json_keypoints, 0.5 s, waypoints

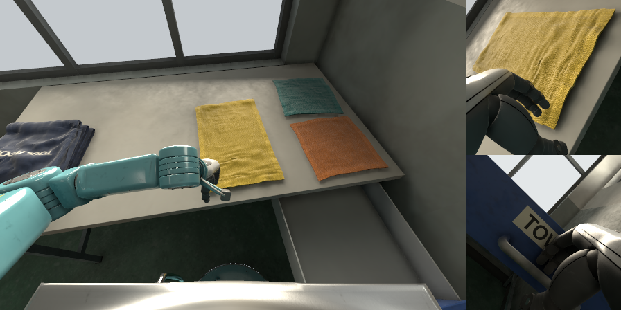R 33 -410 644, 61 10 -79, 78 13 61, 45, tips 15 16 125, 22 78 125, 4 73 125. L 376 65 823, -21 4 -98, -95 21 21, 50, tips 15 -14 125, 21 -80 126, 4 -79 126. Base. Head 0 55. Camera 159 0 1305, 57 0 -82, 0 -100 0
{"right": {"points": [-39.6, -421.8, 738.5, 7.9, -414.1, 623.9, 58.4, -405.7, 663.7], "thumb": [15.3, 15.8, 124.7], "index": [21.7, 78.0, 125.3], "middle": [4.1, 73.4, 124.8]}, "left": {"points": [400.7, 60.0, 940.0, 342.2, 72.6, 830.2, 409.1, 57.8, 815.2], "thumb": [15.0, -14.2, 124.7], "index": [21.1, -79.6, 125.6], "middle": [3.7, -79.1, 125.6]}, "base": [0.0, 0.0, 0.000], "head": [0.001, 0.959]}

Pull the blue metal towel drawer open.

{"right": {"points": [-38.2, -421.7, 738.5, 7.9, -414.4, 622.7, 61.6, -405.5, 665.1], "thumb": [15.4, 16.0, 124.7], "index": [20.7, 77.6, 125.3], "middle": [4.2, 83.0, 126.0]}, "left": {"points": [400.9, 60.0, 939.9, 342.3, 72.6, 830.2, 409.3, 57.8, 815.2], "thumb": [15.1, -14.3, 124.7], "index": [21.2, -79.2, 125.4], "middle": [3.9, -79.1, 126.2]}, "base": [0.1, 0.0, 0.000], "head": [0.003, 0.957]}
